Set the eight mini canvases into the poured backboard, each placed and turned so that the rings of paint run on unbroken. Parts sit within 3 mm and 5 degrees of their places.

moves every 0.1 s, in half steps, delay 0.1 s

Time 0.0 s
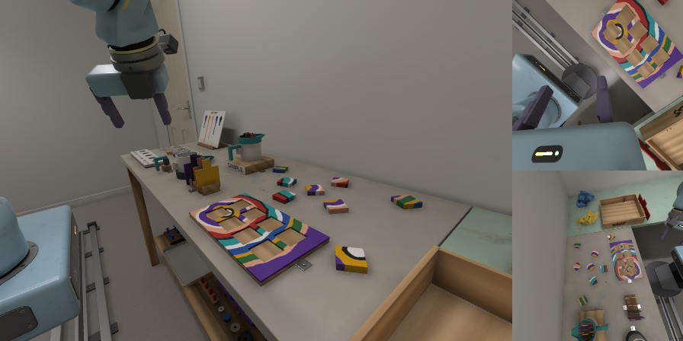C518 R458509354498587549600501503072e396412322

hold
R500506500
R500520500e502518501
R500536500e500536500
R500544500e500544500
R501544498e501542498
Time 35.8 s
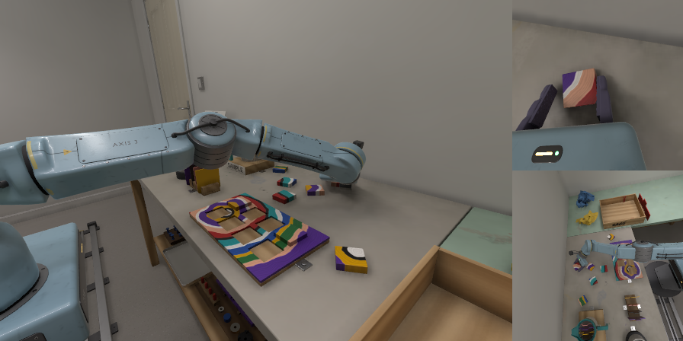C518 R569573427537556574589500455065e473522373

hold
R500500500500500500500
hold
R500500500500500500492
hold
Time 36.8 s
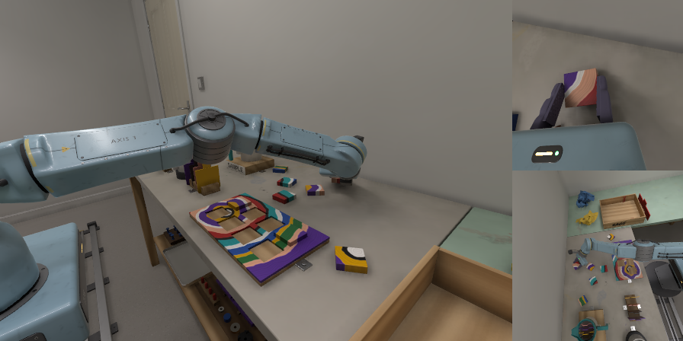C518 R568569426535556575591500458049e473519373

R438458472499470504500e483442514
R422472462499466504500
R412488459497464503500
R406498454496462505500
R405502452496462505500
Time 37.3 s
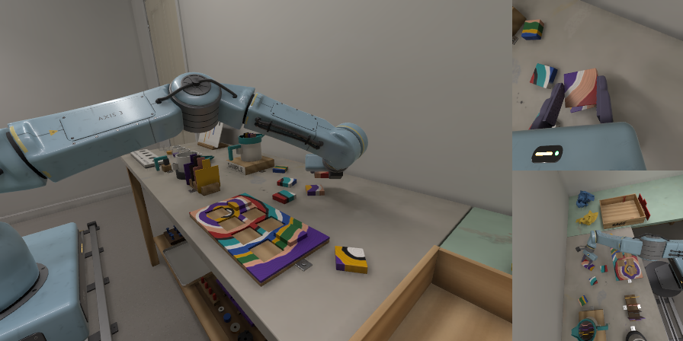C518 R549560416511558581599501486049e468502376

R405502452496462505500e487454494
R405502452496462505500
R405504452497464503500
R404502450497464503500
R406502451495462503500
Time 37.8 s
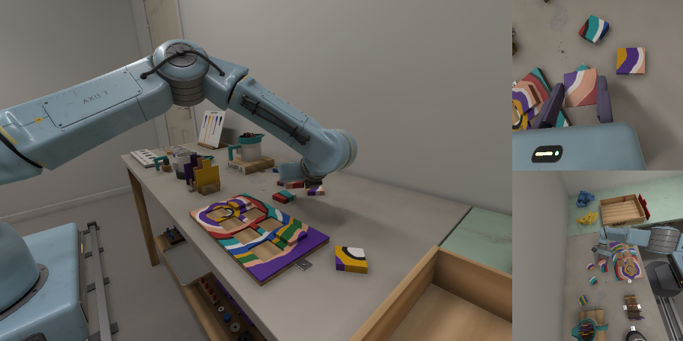C518 R521561401480560577597504522049e463486373

R407502449495462503500
R413508452496462502500e493468484
R422522456496462502500
R440530466495466503500
R461526475496474502500
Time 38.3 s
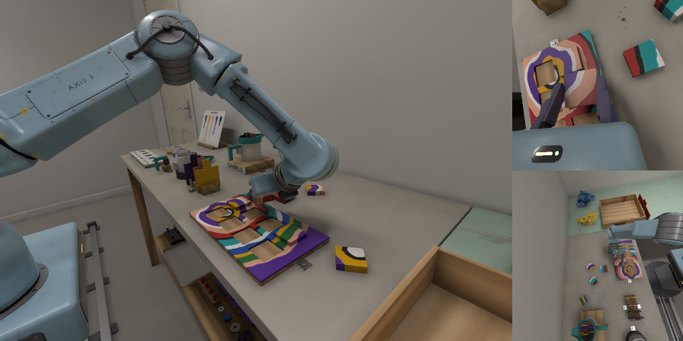C518 R501564389457562565586507551049e462478369

R476518485499482502500
R489510494499492502500
R497506497
hold
hold
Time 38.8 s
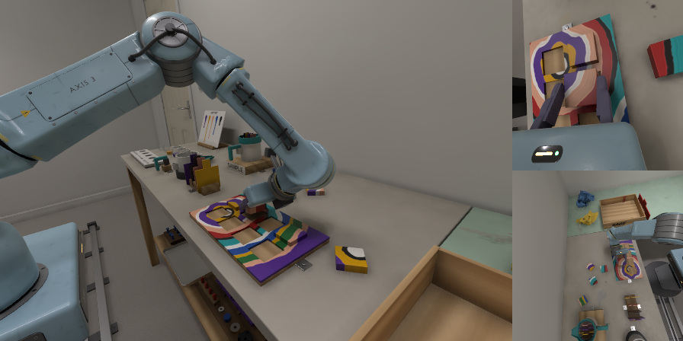C518 R496567387449563559580509559049e463479368

hold
R500508500
R497514500501500498500
R499514502
R500510500
R502506504
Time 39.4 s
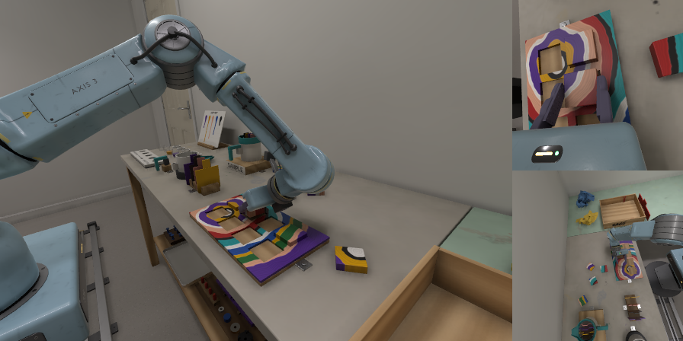C518 R496569387450563559580508559049e463481368

R502502507
R501502506508500499500
R499504502515500497500
R498506499515500497500
R498504499514500499500
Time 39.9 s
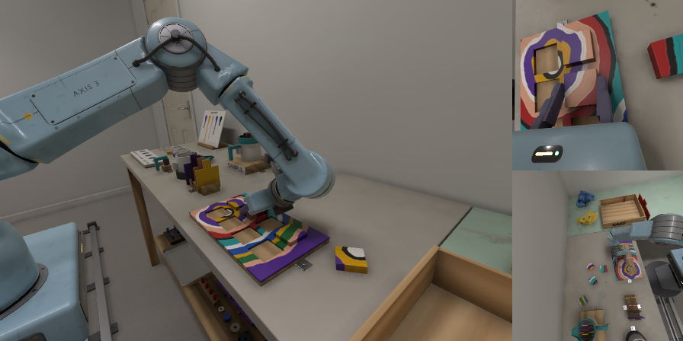C518 R496570387450560563580504560049e465482367

R498504499
hold
hold
R500504500501500498510
R500504500501500498504
